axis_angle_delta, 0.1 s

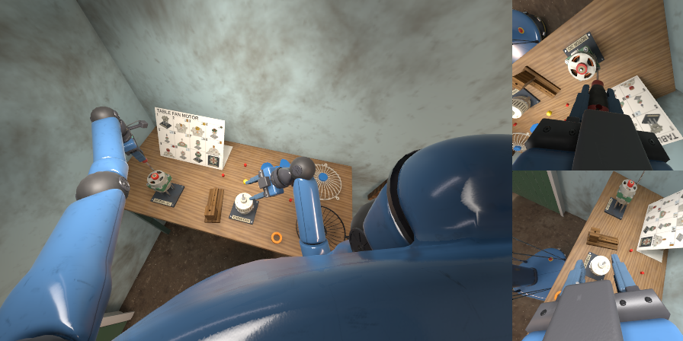R 391 -120 1126, 29 63 -72, 95 -9 30, 50. L 737 281 1099, 6 1 -100, 97 24 6, 31. Base. Camera 93 -25 1752, 50 -19 -84, -35 -94 0

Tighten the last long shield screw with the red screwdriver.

right position: 0.2 0.1 -0.1; rotation: 0.29 0.96 0.03 0.1
left position: 0.1 0.1 -0.4; rotation: 0.06 0.01 -1.00 29.9; gripper: 0.0
base: 0.0 0.0 0.0
